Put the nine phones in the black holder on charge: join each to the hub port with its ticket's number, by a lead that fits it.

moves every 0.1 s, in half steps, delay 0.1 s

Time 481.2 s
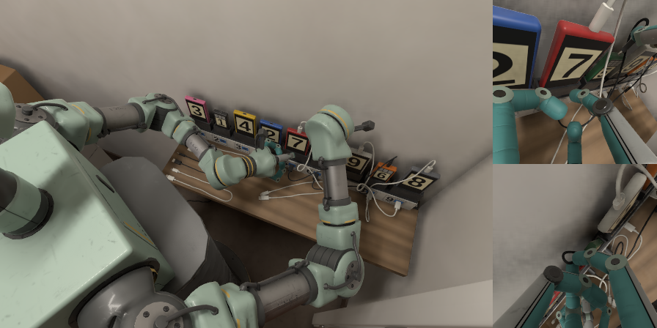C561 R549673366523586546468551420013t500528599i508500641m493500640e536654276 L523693364579543544557423472010t500500647i516490608m483490609e426665387

hold
R496510497
R499508498t500500503
R499508498t500500502
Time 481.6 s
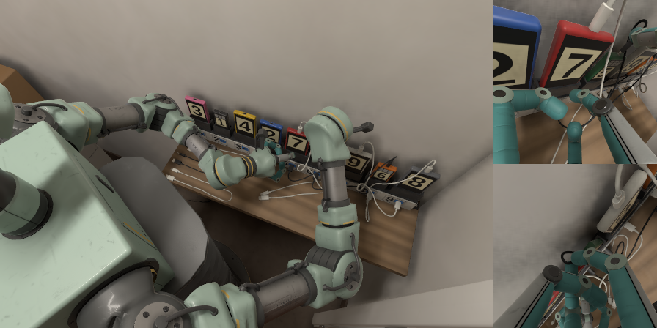C561 R549673365523586546468551420013t500528599i508499640m493498640e535655276 L523693364579543544557423472010t500500647i516490608m483490609e426665387

Rt500499499
hold
hold
R499508498
R499510498
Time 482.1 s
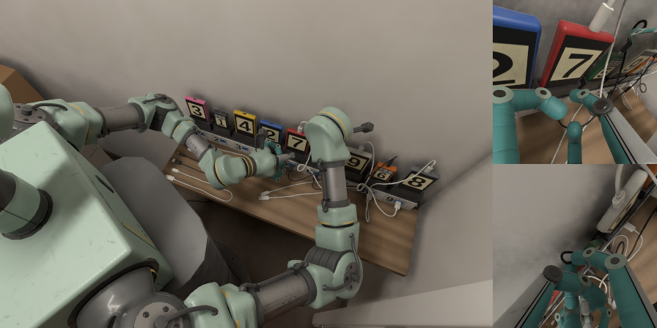C561 R549674365523586546468551420012t500527599i508498640m493498639e535655276 L523693364579543544557423472010t500500647i516490608m483490609e426665387

R498514496
R498518496
R497520495
R497524495
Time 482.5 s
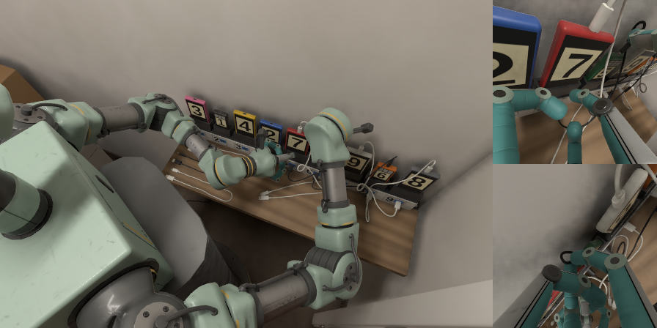C561 R549674365523586546468552420013t500527599i508497639m493497639e535655275 L523693364579543544557423472010t500500647i516490608m483490609e426665387

R497526495
R497528495
R498526496t500500499
hold
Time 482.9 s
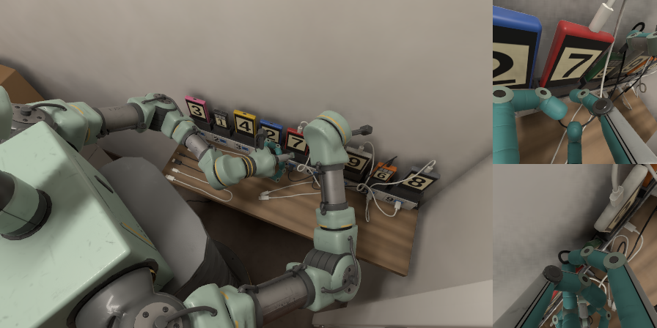C561 R548676365523585547468552421015t500527599i508494637m493494637e535656275 L523693364579543544557423472010t500500647i516490608m483490609e427665387

R499516498
R500510500t500500501
R500502500t500501501m509506499
R501496502t500501502
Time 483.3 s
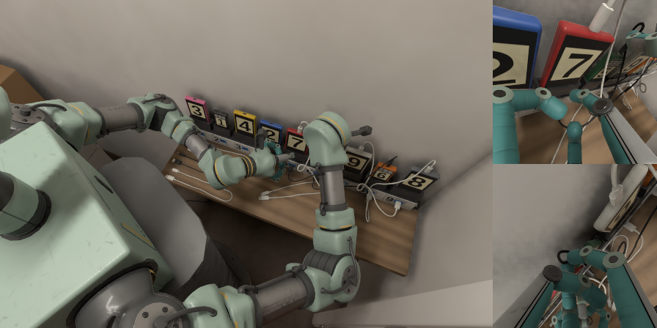C561 R549676365523585547468552421015t500527599i508493637m493493637e535656275 L523693364579543544557423472010t500500647i516490608m483490609e427665387

R499494503
R498494501
hold
Rt500500498m509503497
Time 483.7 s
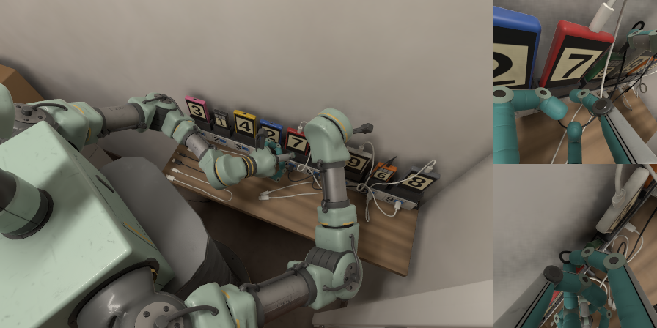C561 R549674366523586546468551420013t500528600i507497639m493497639e535655276 L524693364579543544557423472010t500500647i516490608m483490609e427665387

Rt500499498i490503496m509503497
Ri490502496m509503497
R499500498m509504498
Rt500500501
R499502498
R499504498
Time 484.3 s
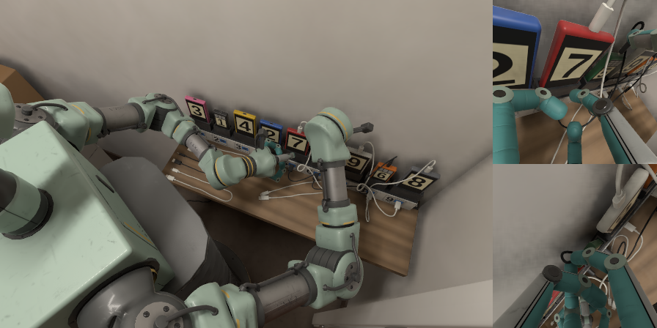C561 R549674366523586546468551420012t500527599i508498640m493498640e535654276 L523693364579543544557423472010t500500647i516490608m483490609e426665387

R498508496
R497514495
R497518495
R497524495e488518497
R497528495
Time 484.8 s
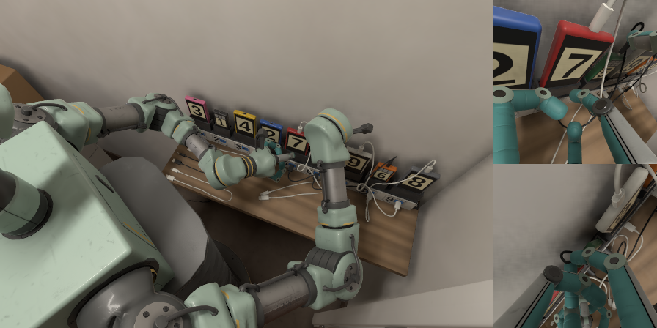C561 R549675365523586546468552420013t500527599i508496639m493497639e535655275 L523693364579543544557423472010t500500647i516490608m483490609e426665387

R497532493t500500499i490504497m509506499
R497534493m508508500
R498536492m506506500
R499536494t500500501i492505499
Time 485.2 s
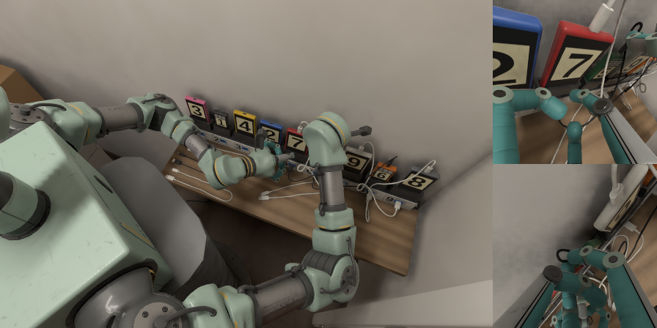C561 R548676365524585547469553421016t500527598i508492637m493492637e534657274 L523693364579543544557423472010t500500647i516490608m483490609e426665387

R500532496
R499522498t500501502
R500512500
R500504500
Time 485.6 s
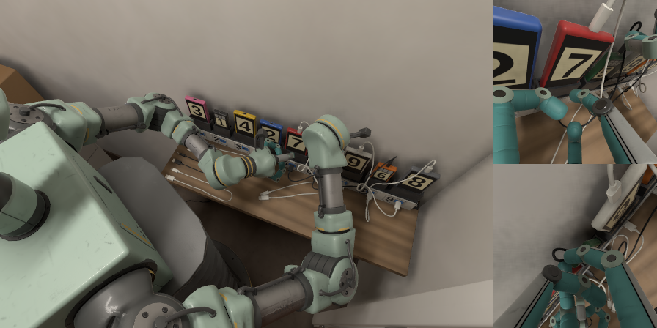C561 R548677365524585547469553421020t500528600i508489635m493489635e534657274 L523693364579543544557423472010t500500647i516490608m483490609e427665387

R501496502
R501492502t500499498
R501490502i492505498m507507500
Ri492502497m508505499
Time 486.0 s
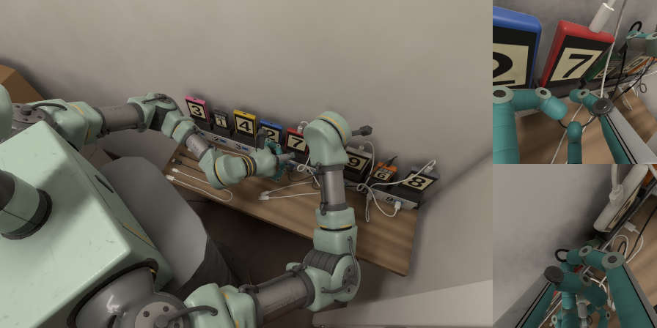C561 R549675365523586546468551420015t500528599i507494638m492494638e535656275 L524693364579543544557423472010t500500647i516490608m483490609e427665387

Ri491501496m507503498
Rt500500501
Rm507502498
hold
hold
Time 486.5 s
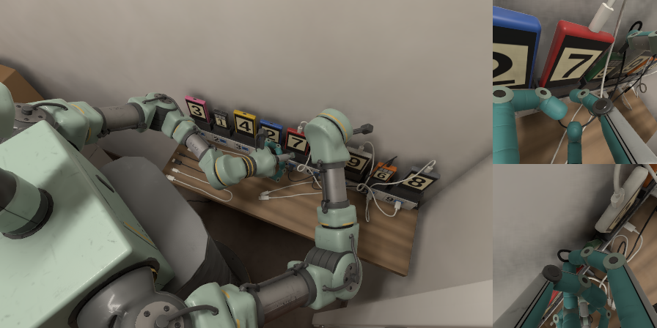C561 R549675365523586546468551420014t500527599i507495639m492496639e535655275 L524693364579543544557423472010t500500647i516490608m483490609e426665387

hold
R496502497
R498506496
R497512495
R497516495
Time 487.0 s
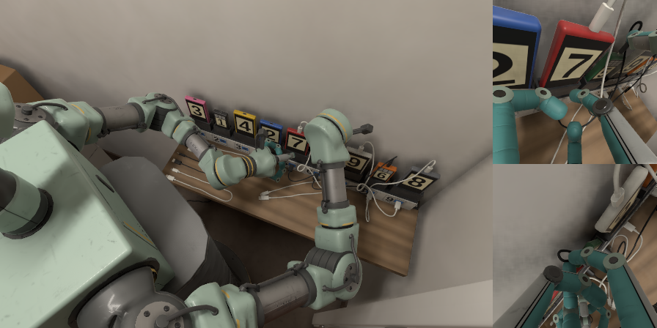C561 R549675365523586546468551420014t500527600i508495639m493495639e535655275 L523693364579543544557423472010t500500647i516490608m483490609e426665387

R497522493
R497526495i491502497
R497528495i492504498m506505500
R499532494t500501501i492507499m504506501
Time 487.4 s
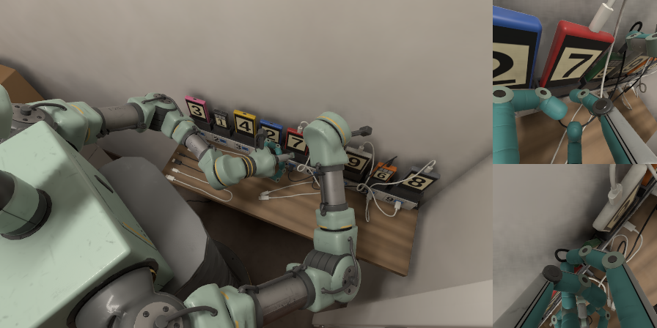C561 R548676365523585547468552421018t500527600i508491637m493491637e535657274 L523693364579543544557423472010t500500647i516490608m483490609e426665387

R498536492t500501502i491506499m505506501
R498538492i493505500
R498540492t500499498e487522495
hold
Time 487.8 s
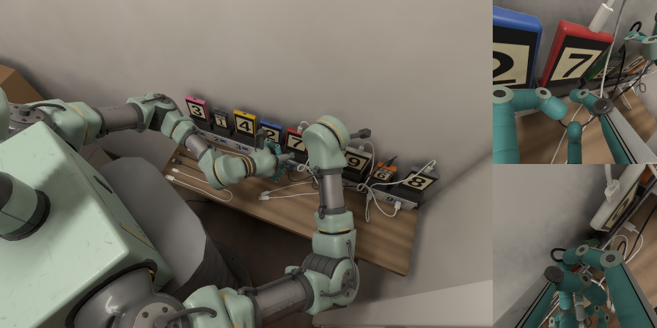C561 R548678364524585547469553421024t500528601i507486634m492486634e534658273 L523693364579543544557423472010t500500647i516490608m483490609e427665387

hold
R499522498
R500514500
R501504502t500500501i496506502
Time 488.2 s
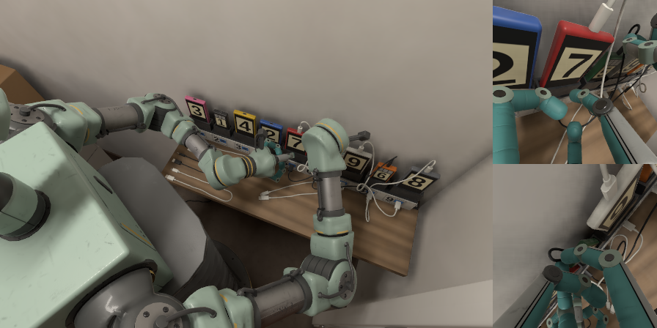C561 R548679364524585547469553421024t500527599i507485634m492486634e534659273 L523693364579543544557423472010t500500647i516490608m483490609e427665387

R502496504
R502490504t500501502i495505501m504507502
R501484502t500501502i495503499m504505501
R501484502
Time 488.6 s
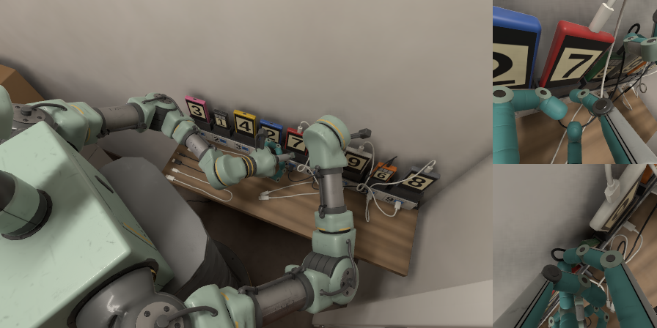C561 R549677364523586546468551420020t500528601i507489636m492490636e534657274 L524693364579543544557423472010t500500647i516490608m483490609e427665387

R498484501
Rt500499497i495501498
R497490499i495501499m505501499
Rt500499499i495502499m505502499
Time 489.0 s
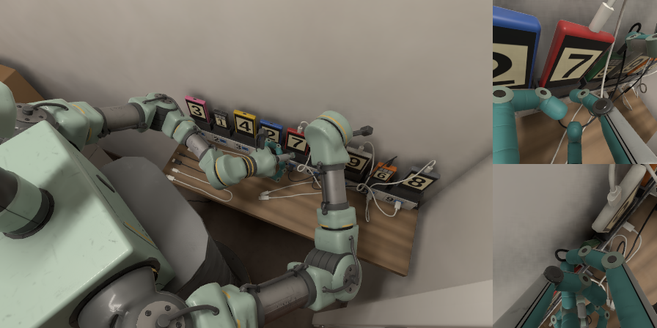C561 R549676365523586545468551420017t500528600i507492637m492493638e535656275 L524693364579543544557423472010t500500647i516490608m483490609e426665387

Ri495503499m505503499
Rt500500501
Rt500501501i494502498
Ri507503501m493503501
